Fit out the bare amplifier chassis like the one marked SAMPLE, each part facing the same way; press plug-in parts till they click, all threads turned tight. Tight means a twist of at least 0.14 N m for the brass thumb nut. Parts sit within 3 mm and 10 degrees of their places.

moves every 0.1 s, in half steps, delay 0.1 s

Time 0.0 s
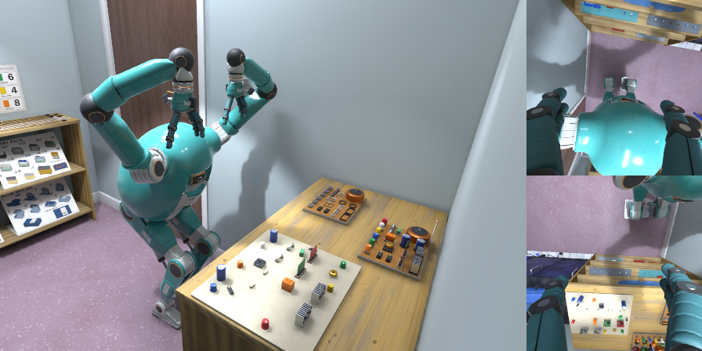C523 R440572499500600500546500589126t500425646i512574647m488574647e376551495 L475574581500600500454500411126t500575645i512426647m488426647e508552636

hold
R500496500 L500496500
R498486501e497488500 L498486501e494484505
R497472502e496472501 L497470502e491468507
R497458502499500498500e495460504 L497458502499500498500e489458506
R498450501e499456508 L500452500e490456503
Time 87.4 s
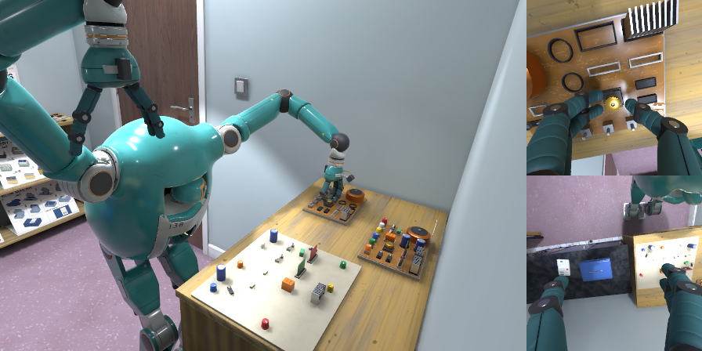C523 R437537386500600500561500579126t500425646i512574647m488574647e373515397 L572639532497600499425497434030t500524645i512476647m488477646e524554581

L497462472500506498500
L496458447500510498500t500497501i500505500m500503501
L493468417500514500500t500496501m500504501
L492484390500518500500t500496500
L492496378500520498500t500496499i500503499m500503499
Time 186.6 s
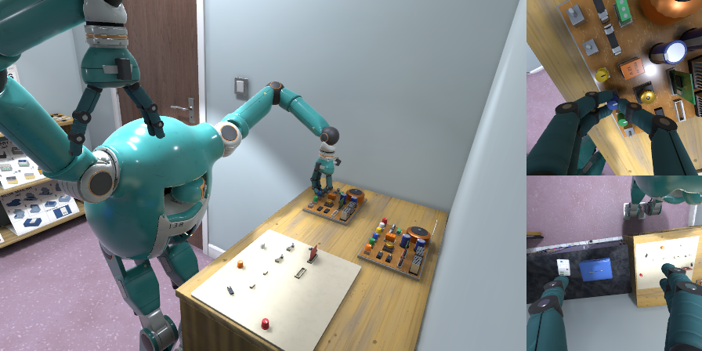C523 R437537386500600500561500579126t500425646i512574647m488574647e373514397 L565636542498600502551503414005t500512644i512490646m488490646e515548586

L500510500
L500510500
L500510500
L500514500
L500518500
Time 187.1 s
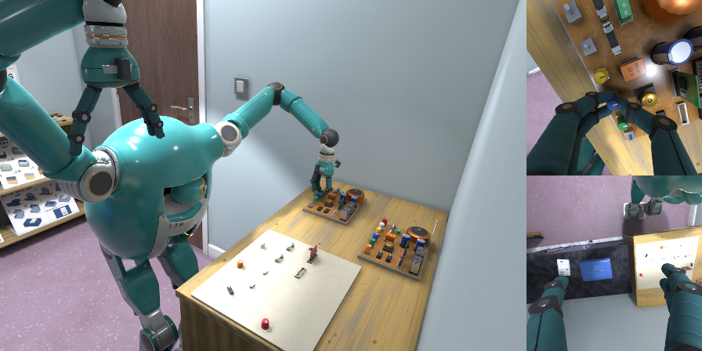C523 R437537386500600500561500579126t500425646i512574647m488574647e373514397 L565637542498600502551503414005t500512644i512490646m488490646e515548586

L500522500
L498524500
hold
hold
L500514500t500489496i500509497m500509497
L500508500t500496499i500503499m500503499
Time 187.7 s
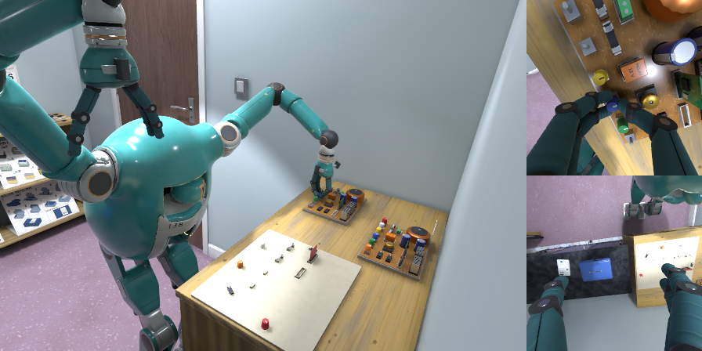C523 R437537385500600500561500579126t500425646i512574647m488574647e373514397 L565639542498600503551503414004t500512644i512490646m488491646e516548585

L500504500t500501500i500499500m500499500
L500500500t500502500i500498500m500498500
L500500500t500503500i500497500m500497500
Lt500503500i500496500m500496500
hold
Lt500501500
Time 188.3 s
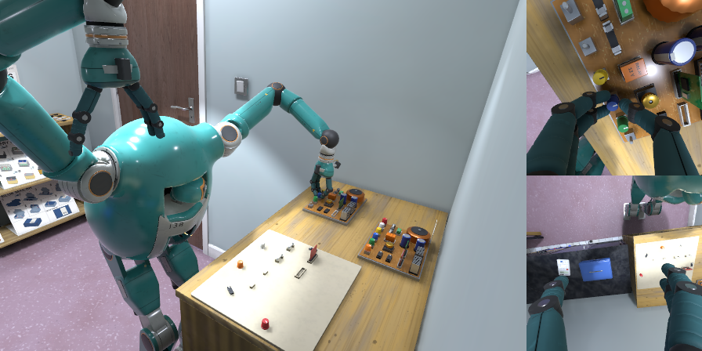C523 R437537386500600500561500579126t500425646i512574647m488574647e373515397 L565638542498600502551503414013t500516645i512486646m488487646e516548585

L500498500t500501500i500498500m500497500
L500492500t500502500i500498500
L500484500i500498501m500497501
L500472500t500502501
L500464500
L500468500
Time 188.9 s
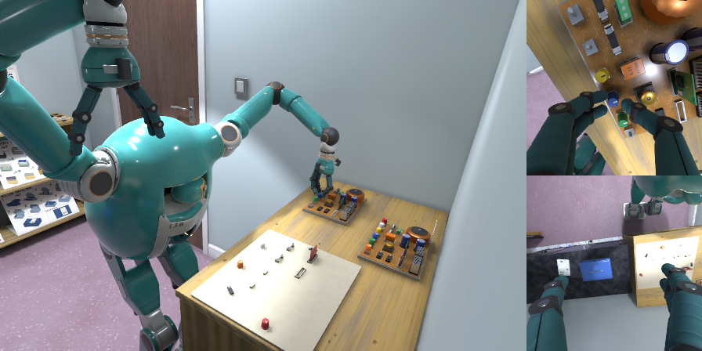C523 R437537386500600500561500579126t500425646i512574647m488574647e373514397 L565635542498600502550503414019t500518645i512483647m488483647e514547586

L500480500
hold
hold
hold
Lt500503501i500497501m500497501
Lt500516504i500484504m500484504
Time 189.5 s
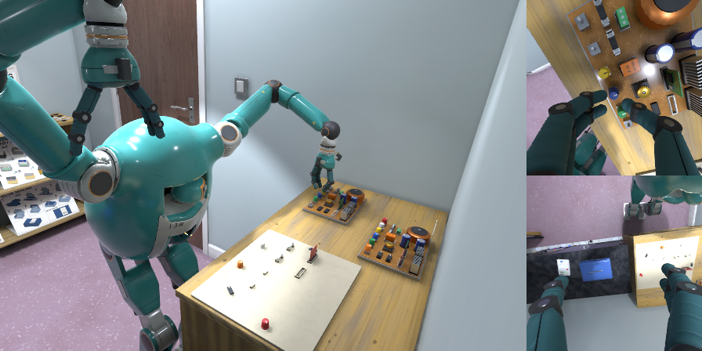C523 R437537386500600500561500579126t500425646i512574647m488574647e373514397 L565630542498600502551503414020t500519646i512482647m488482647e513546586

Lt500535505i500464504m500469504
Lt500545501i500456501m500453500
Lt500540497i500458496m500461497
Lt500524495i500473495m500471495
Lt500515495
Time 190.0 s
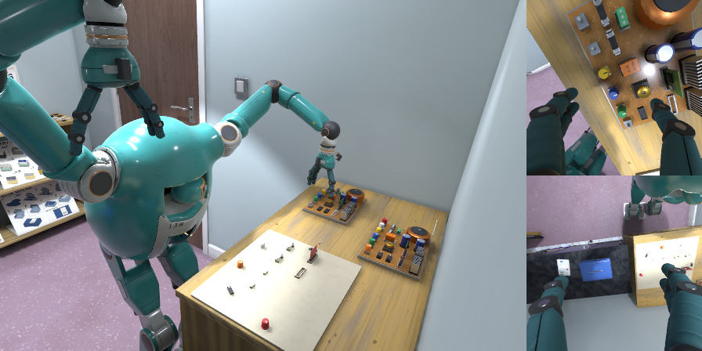C523 R437537386500600500561500579126t500425646i512574647m488574647e373514397 L565630542498600502551503414114t500566649i512435649m488436649e513546586

Lt500507497
hold
Lt500501500
L497496494500504500500
L494494485500510500500
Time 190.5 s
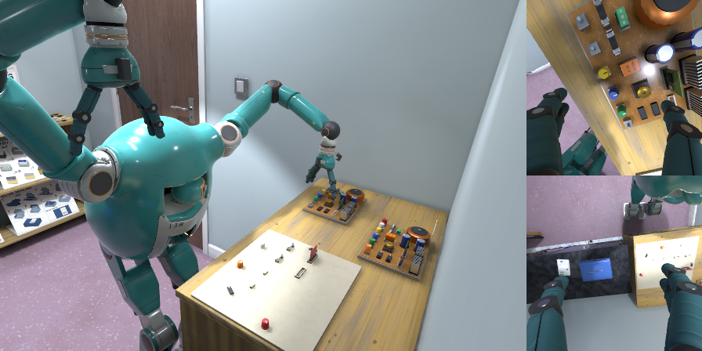C523 R437537386500600500561500579126t500425646i512574647m488574647e373514397 L565630542498600502550503414126t500576645i512427647m488427647e513546586

L486494468500524500500t500490500i500508500m500508500
L474498447500542502500t500487500i500511500m500512500
L464500425498560502500i500511500m500511500
L454504406498574500500t500491499i500510499m500510499
L449508396498584500500t500493500i500510500m500511500
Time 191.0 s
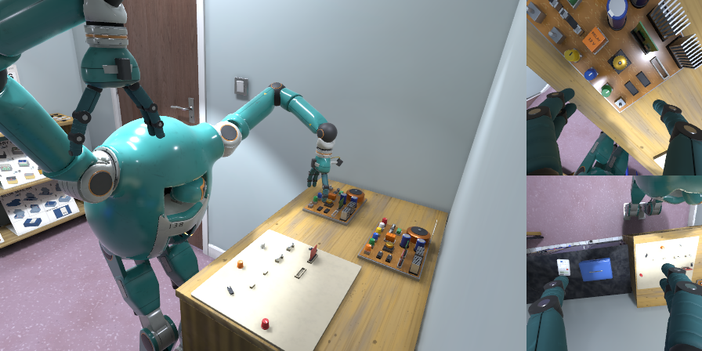C523 R437537386500600500561500579126t500425646i512574647m488574647e373514397 L559629531498600502521503402110t500564646i512437647m488437647e516548585

L448508391498586502500t500493500i500510500m500511500
L450508392498586502500t500494500i500511500m500512500
L450508392498586500500t500493500i500511500m500511498e572560438
L448508391498586500500t500493500i500511496m500511494
L448506389498586500500t500492500i500511491m500512488
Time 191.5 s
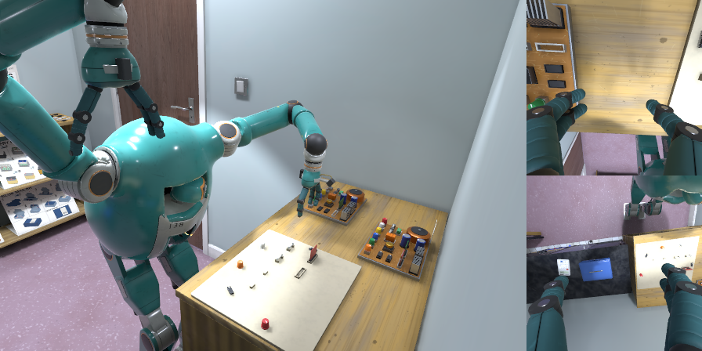C523 R437537386500600500561500579126t500425646i512574647m488574647e373514397 L544631499499600502437501422082t500553646i512453647m488455646e534563573

L448510391498584502500t500492499i500513485m500512486
L448508393498584500500t500491495i500511487m500511489
L448508393498586500500t500491491i500510491m500510494
L448508391500586500500t500491488i500510497m500510498e526536374
L451508398500580500500t500489488i500511499m500512500
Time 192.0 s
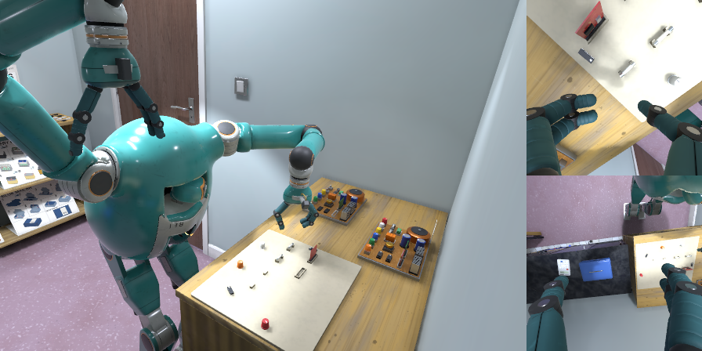C523 R437537386500600500561501579126t500425646i512574647m488574647e373514397 L530634469500600501400500492051t500540640i512471631m488473631e549579544

L456508410498572500500t500490492i500511500m500507500
L464510427498560500500t500492496i500505500m500505500
L470512442498546500500t500494499i500505500m500504500
L479512457498532500500t500495500
L487512472500522500500t500492500m500502500
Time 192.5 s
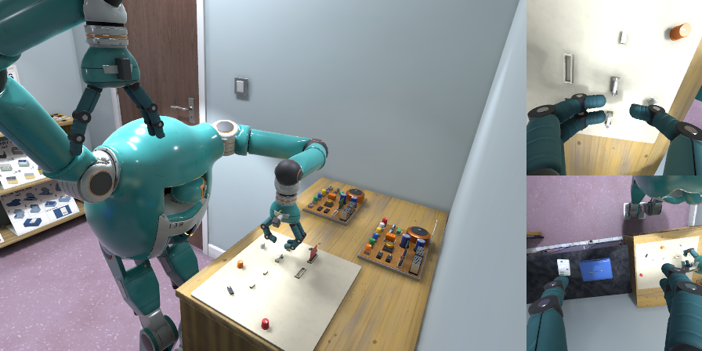C523 R437537386500600500561500579126t500425646i512574647m488574647e373514397 L520636448500600501412500548027t500527630i512482631m488483631e549585517

L494510485500512500500i500501500
L497508494498506500500t500494500
Lt500498500
L500502500t500498499i500502499m500502499
Lt500498500i500500501m500500499
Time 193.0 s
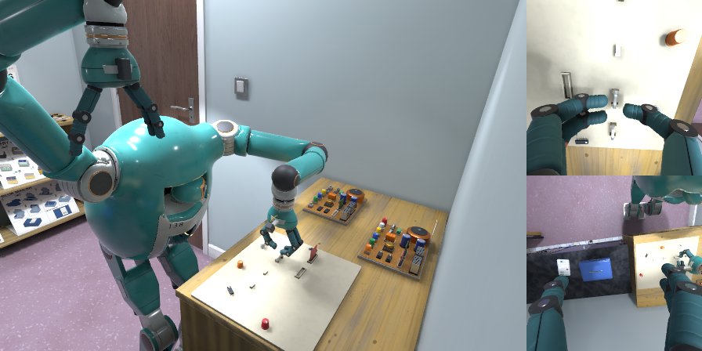C523 R437537386500600500561500579126t500425646i512574647m488574647e373514397 L519638445501600500417500555017t500519629i512485630m488484630e549587512

Lt500498499i500502499m500502499
Lt500498500i500499500m500499500
Lt500499500
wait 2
L500510502502500500500
L500520504
L500524504
L500524502500500502500
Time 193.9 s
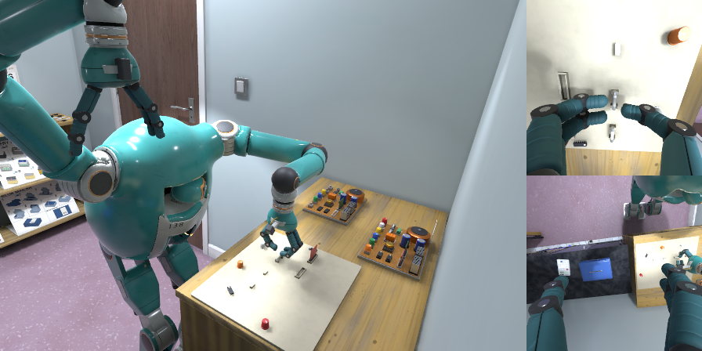C523 R437537386500600500561500579126t500425646i512574647m488574647e373514397 L519641446501600501416500555016t500517629i512484630m488484630e549588513

L500520502
L500516500
L500510500
L500506500t500496500i500504500m500504500
Lt500495500i500505500
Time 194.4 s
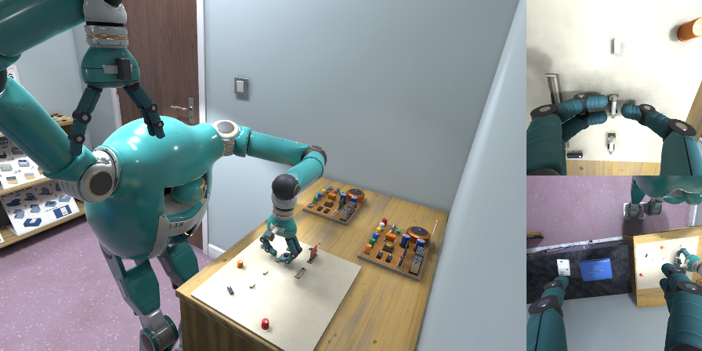C523 R437537386500600500561500579126t500425646i512574647m488574647e373514397 L518645446500600501417499555016t500517629i512484630m488484630e548591513

Lm500504500
Lt500496500i500505500m500505500
Lt500497500i500505500
Lt500497500i500499500m500504500
Lt500496500i500499499m500505500
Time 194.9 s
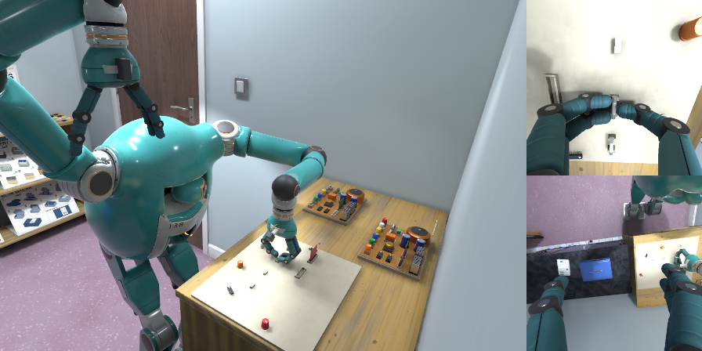C523 R437537386500600500561500579126t500425646i512574647m488574647e373514397 L519646446500600501416499555005t500511630i512489631m488490630e548591513

Lt500496500i500499499
Lt500499500m500500501
Lt500499498i500502499m500502498
Lt500498498i500503499m500503498
Lt500498498
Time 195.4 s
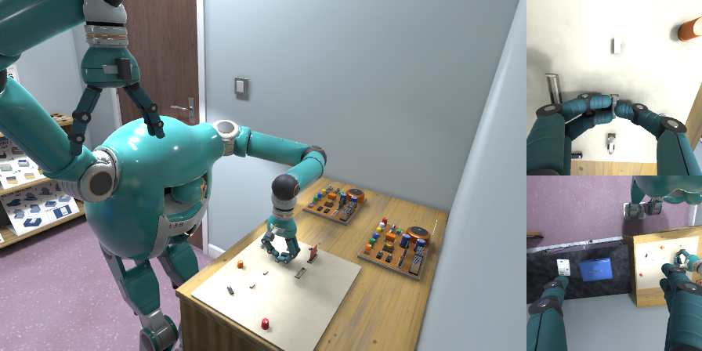C523 R437537386500600500561500579126t500425646i512574647m488574647e373514397 L518646446500600501417499555002t500509630i512488630m488491631e548591513

Li500503499
L500498500
L502492502m500504498
L504484504500496500500i500501500
L510474517500484500500
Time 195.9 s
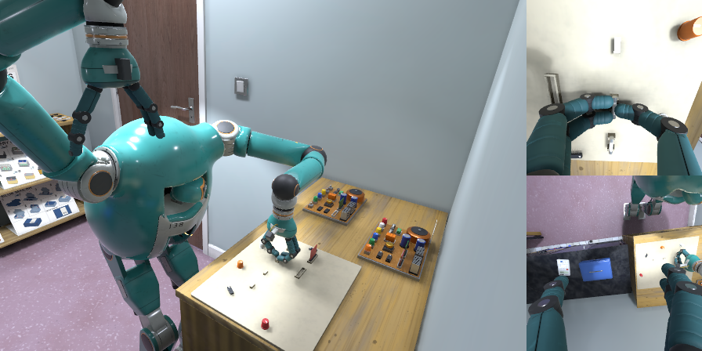C523 R437537386500600500561500579126t500425646i512574647m488574647e373514397 L519645446500600501416499555001t500509629i512491629m488491631e548591514

L520470533500472500500
L530476552502458500500
L540484569502444500500
L551488584502430502500
L557492597502420502500
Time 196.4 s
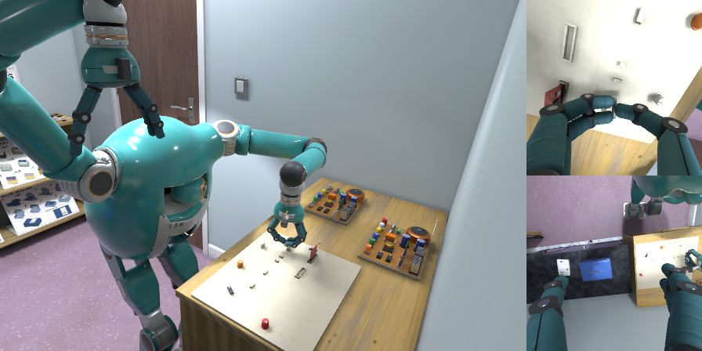C523 R437537386500600500561500579126t500425646i512574647m488574647e373514397 L525639457500600501403499526001t500509630i512491630m488492631e550586526

L561494604502414500500e482458623
L560496606504414500500
L562496606504412500500
L562496606504412500500
L562496606504412500500
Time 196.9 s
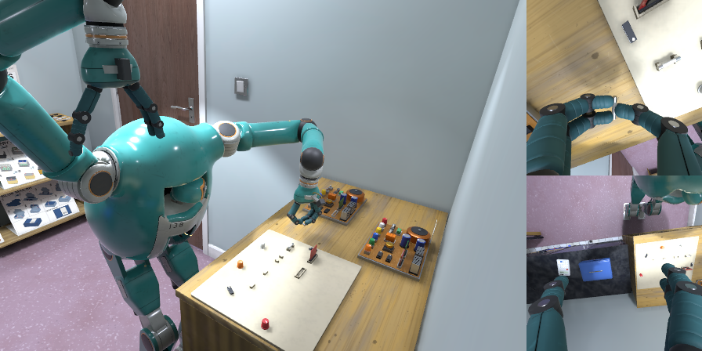C523 R437537386500600500561500579126t500425646i512574647m488574647e373515397 L541637485497600502414499449001t500509630i512491630m488492631e544575558

L562496606504412498500
L562494606504412498500
L564494606504412498500
L564496606504412498500
L562496608506414499500
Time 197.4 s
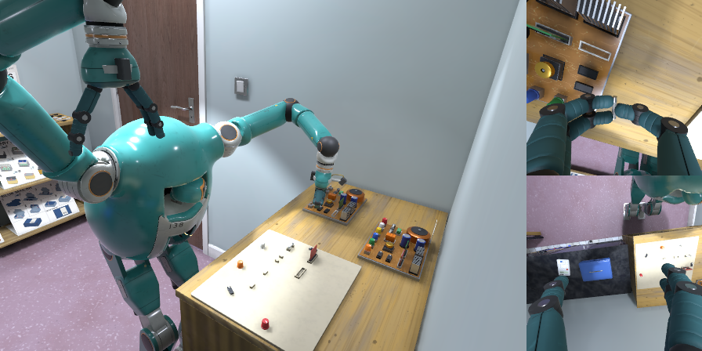C523 R437537386500600500561500579126t500425646i512574647m488574647e373515397 L558635514496600503481502402001t500509630i512491630m488492631e529561578

L562496608506414499500
L561496604506414499500
L556498595504422498500
L547502584504432498500
L539506565504446498500
